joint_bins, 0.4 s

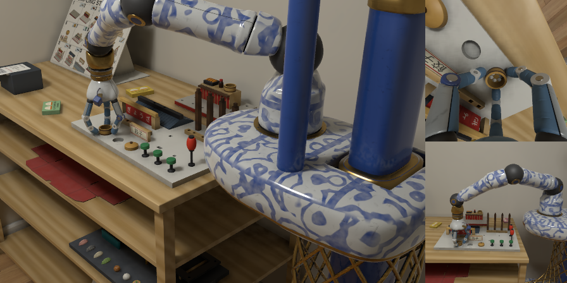R joints -38 72 -48 72 55 59 -36, 620 121 32, 0 1 -100, 95 31 0, 43, tips 0 -29 147, 26 15 146, -26 15 146. Torso joints 592. Base. Camera -579 870 647, 64 -63 -43, -70 -72 1

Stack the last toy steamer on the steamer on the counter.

128 128 128 128 128 128 128 35 128 133 127 124 126 127 132 125 127 128 128 128 128
